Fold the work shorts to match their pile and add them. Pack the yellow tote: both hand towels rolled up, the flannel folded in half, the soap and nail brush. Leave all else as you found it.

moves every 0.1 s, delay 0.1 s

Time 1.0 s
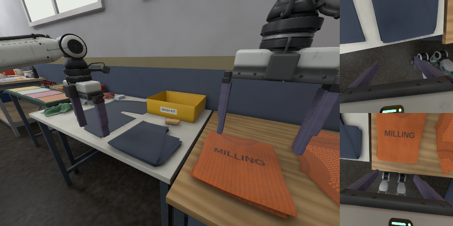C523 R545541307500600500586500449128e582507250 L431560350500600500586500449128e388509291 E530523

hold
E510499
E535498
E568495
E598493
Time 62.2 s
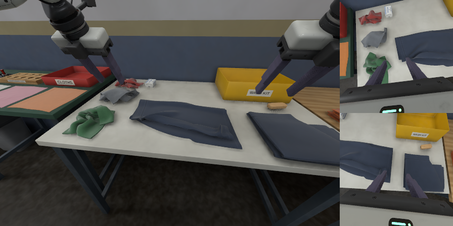C534 R575539333509588547598500480071e619500249 L448542363509587548598500481070e395504273 E500534

L501501501 B557499472
B556498473
B551498476
B541499480
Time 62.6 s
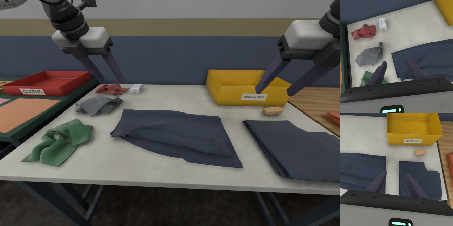C534 R575539333509588547598500480071e619500248 L448542363509588547598500481070e395504272 E500534

B526500486
L499498498500500500500 B511500494
hold
hold
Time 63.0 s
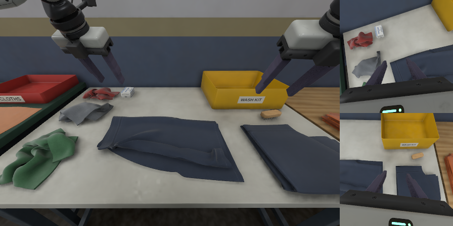C534 R575539333509588547598500480071e619500250 L448542363509588547598500481070e396504276 E500534

hold
hold
hold
R488511502496499500504 L510510496496499500503
R475522503492497501508 L520521492492497501506
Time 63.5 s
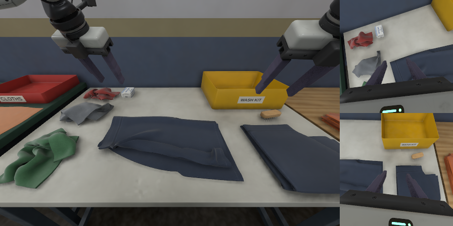C534 R575539333509588547598500480071e619500250 L448542363509588547598500481070e396504276 E500534

R471527505491496501500 L524526491490496501500
R471526504491496501511 L525524490491497501509
R471525504491497501500 L525524490491497501500
R471525504491497501504e478497524 L524524491491497501503
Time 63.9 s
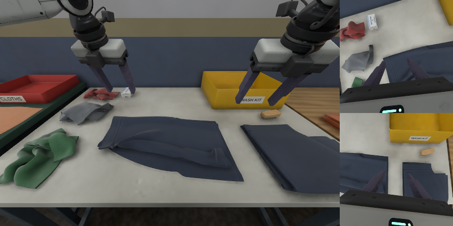C534 R563550334506593536599499485083e613498259 L458551359506593536599499485079e403504281 E500534

R471526504490496501500e478499523 L524524491490497501500
R471525504491496501505 L524523490490496500500
R472525504491496501500 L524524490491496500500e523505512
R471525504491496501504 L524524490491497501505e524505511
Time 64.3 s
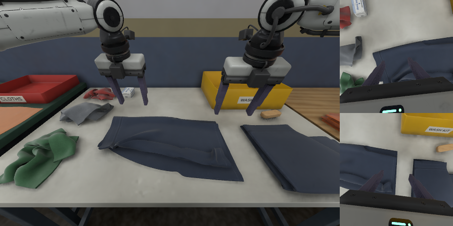C534 R550561336504597522599498490092e603498270 L468562355503598522600499491082e413507288 E500534

R471525503491497502500 L524523490491497501500
R472525504491497502504 L524523491491497501503
R472525504491496501500 L524523491491497501500
R473523503492497501500 L523522491491497500500
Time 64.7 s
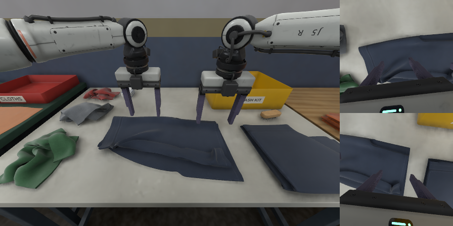C534 R538572338501600508600499495100e592503281 L478572351501600508600500496090e424510293 E500534

R483514502495498501500 L514514494
hold
R500500500 L501499499500500500500
hold
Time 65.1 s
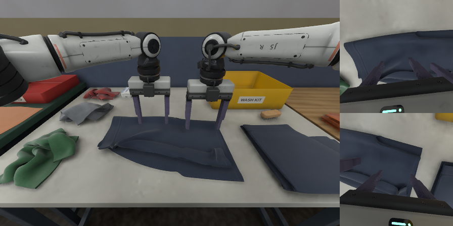C534 R531578339500600499600500499100e584507287 L485578348500600500600500499090e431514295 E500534

hold
R500506496500500500503 L501506496500501500500
R501512492500500500495 L503512492500503500500
R502515491e506500498 L504515491500503500500
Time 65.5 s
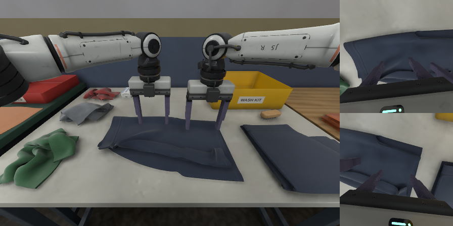C534 R531579339500600500600500499100e585507287 L485579347500600500600500498090e430514296 E500534

R502515492500500500493 L504515491500503500500
R501514492 L503515491500503500500
R501515492500500500497 L503515491500503500500e497502500
R501515491 L504514490500503500500e497501500
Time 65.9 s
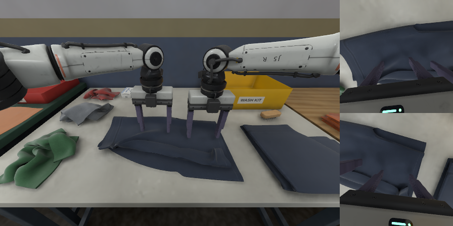C534 R531586335500600500600500499093e588508286 L487586343500600500600500493090e428516296 E500534

R501514491 L504513490500503500500e497502500
R501508490 L502508490
R500503489500501500500 L500503489499501500500
R500499488 L500500488
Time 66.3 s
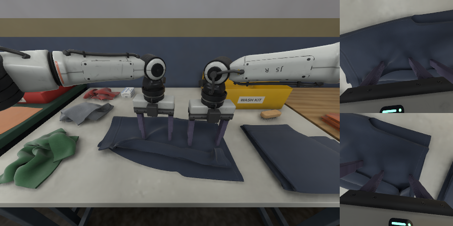C534 R532591331500600500600500499090e590509286 L488591339500600500599500490090e427516296 E500534

R500499487 L500500487500501500500
R500500487500501500500 L499500488
R500500487 L499500488500501500500
R500500488 L499500488
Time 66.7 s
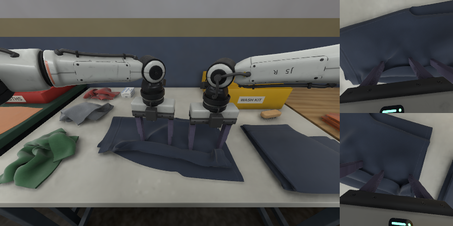C534 R531591325500600500600500497090e592508284 L488591334500600500599500488090e424515295 E500534

R500500488499501500500 L500501488499501499500
R499500488 L500501488
R500500488 L499501488500501500500
R500500488500501500500e503494495 L499500488
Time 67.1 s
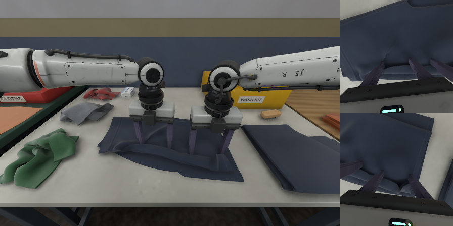C534 R531591320500600500600500496090e594507283 L488591328500600500599500487090e421515294 E500534

R500500487 L500500488499501500500
R500500487 L500500488499501500500
R500500489 L499500489e497495497
R500500493 L499500493500501500500
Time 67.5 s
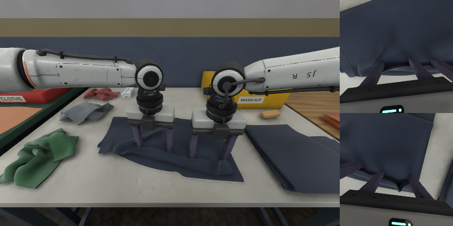C534 R531591314500600500600500495090e596505281 L487591323500600500599500485090e419514293 E500534

hold
R500500500500501500500
hold
hold
